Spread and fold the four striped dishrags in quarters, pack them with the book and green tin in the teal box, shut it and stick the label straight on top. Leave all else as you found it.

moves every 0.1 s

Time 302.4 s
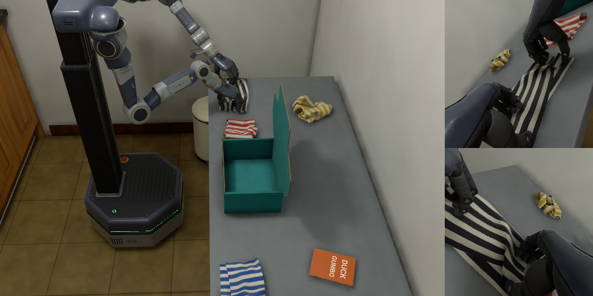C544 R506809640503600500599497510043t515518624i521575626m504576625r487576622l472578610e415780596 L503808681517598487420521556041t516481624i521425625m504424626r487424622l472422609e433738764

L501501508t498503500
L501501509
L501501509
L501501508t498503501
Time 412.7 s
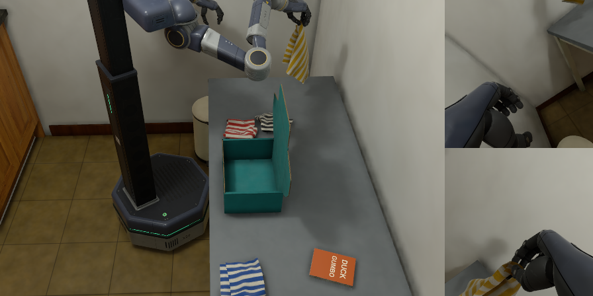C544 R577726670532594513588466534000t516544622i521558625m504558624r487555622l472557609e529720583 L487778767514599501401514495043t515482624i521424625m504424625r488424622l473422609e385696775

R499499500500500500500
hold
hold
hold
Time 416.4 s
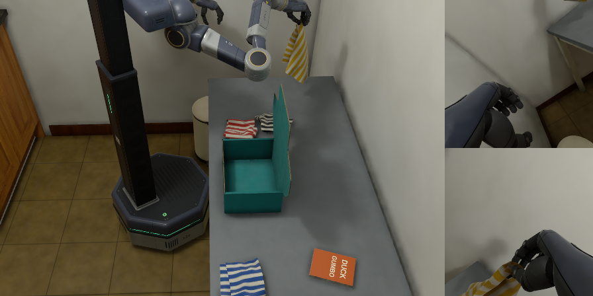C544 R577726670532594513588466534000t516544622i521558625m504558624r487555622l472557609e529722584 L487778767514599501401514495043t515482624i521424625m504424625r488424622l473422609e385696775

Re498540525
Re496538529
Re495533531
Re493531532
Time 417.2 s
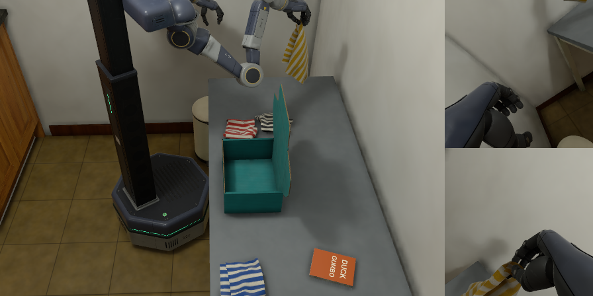C544 R577726671531594513588466534000t516544622i521558625m504558624r487555622l472557609e523750612 L487778767514599501401514495043t515482624i521424625m504424625r488424622l473422609e385696775

Re488515534
Re487513534
Re486510534
Re486508533
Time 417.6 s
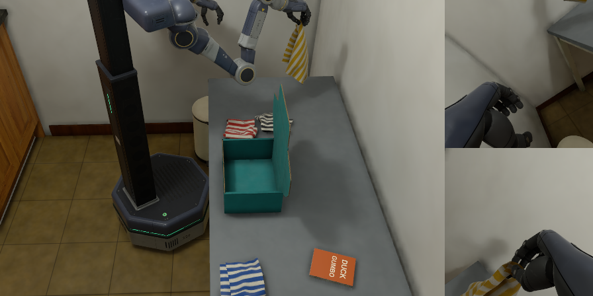C544 R577726671531594513588466534000t516544622i521558625m504558624r487555622l472557609e518756627 L487778767514599501401514495043t515482624i521424625m504424625r488424622l473422609e385696775

Re486505533
Re485503533
Re484501532
Re484498532
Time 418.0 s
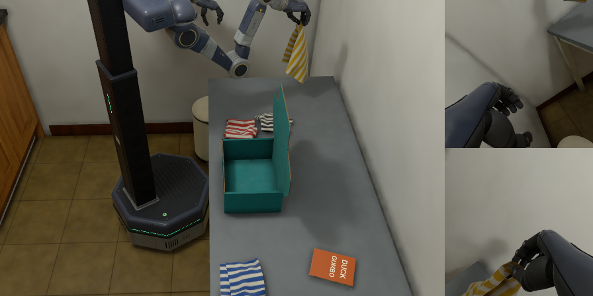C544 R577726671531594513588466534000t516544622i521558625m504558624r487555622l472557609e511757641 L487778767514599501401514495043t515482624i521424625m504424625r488424622l473422609e385696775

Re484496532
Re483494532
Re482491532
Re482489531
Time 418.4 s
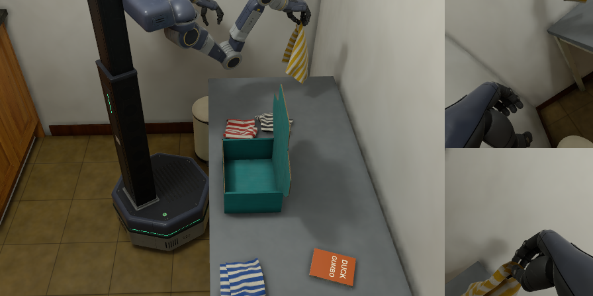C544 R577726671531594513588466534000t516544622i521558625m504558624r487555622l472557609e504754656 L487778767514599501401514495043t515482624i521424625m504424625r488424622l473422609e385696775

Re482486531
Re481483531
R498499498e482485526
R493499496500502500500e488493513
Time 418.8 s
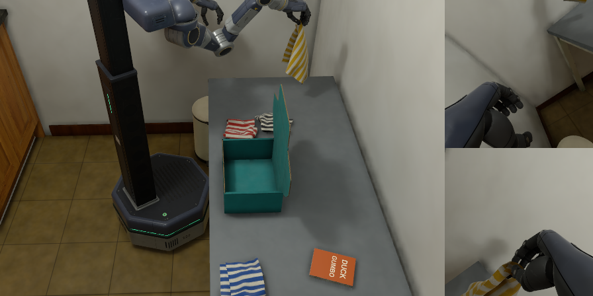C544 R577726671531594513588466534000t516544622i521558625m504558624r487555622l472557609e496748669 L487778768514599501401514495043t515482624i521424625m504424625r488424622l473422609e385696775

R488499494500503499500e491502504
R483499492500505499500e490507500
R479498491500506499500e488508500
R476497491500506500500
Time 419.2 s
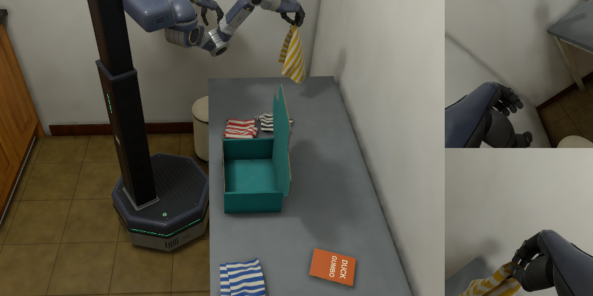C544 R570726668534594511589465528000t516544622i521558625m504558624r487555622l472557609e491750670 L487778767514599501401514495043t515482624i521424625m504424625r488424622l473422609e385696775

R474497491500507500500
R474497490500507499500
R475498490500507499500
R475498490500507500500
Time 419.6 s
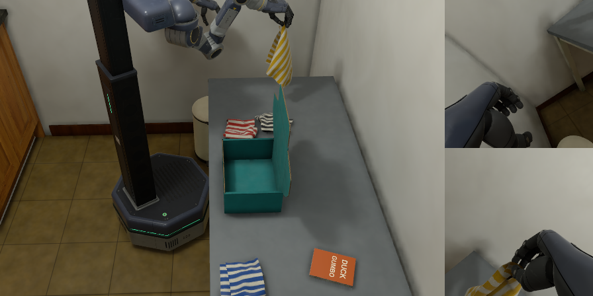C544 R558725664536593507591463518000t516544622i521558625m504558624r487555622l472557609e485753669 L487778768514599501401514495043t515482624i521424625m504424625r488424622l473422609e385696775

R474497490500507500500
R474498489500507500500
R475498490499506500500
R477498491499506500500e486502502
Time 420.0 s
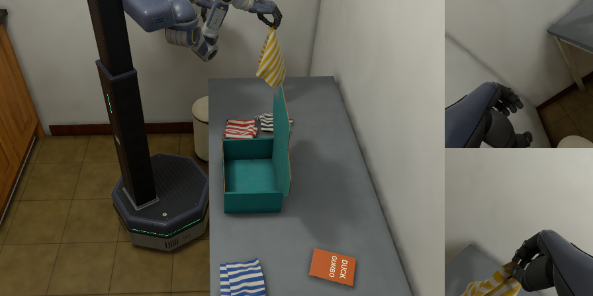C544 R547724660537593503592463508000t516544622i521558625m504558624r487555622l472557609e480756669 L487778767514599501401514495043t515482624i521424625m504424625r488424622l473422609e385696775

R480498492500506500500e483499505
R485498493500504500500e485498505
R490499495500502500500e490498504
Re495499502
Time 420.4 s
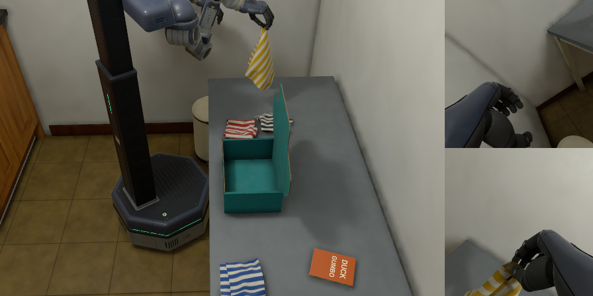C544 R540723658538593501593462503000t516544622i521558625m504558624r487555622l472557609e473756671 L487778768514599501401514495043t515482624i521424625m504424625r488424622l473422609e385696775

R499500498
hold
hold
hold
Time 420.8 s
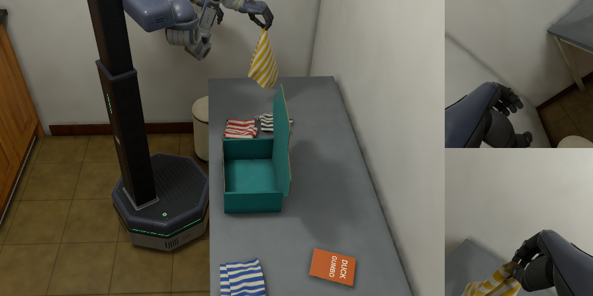C544 R540723658537593501593463503000t516544622i521558625m504558624r487555622l472557609e473755671 L487778767514599501401514495043t515482624i521424625m504424625r488424622l473422609e385696775

hold
R500499498
hold
hold
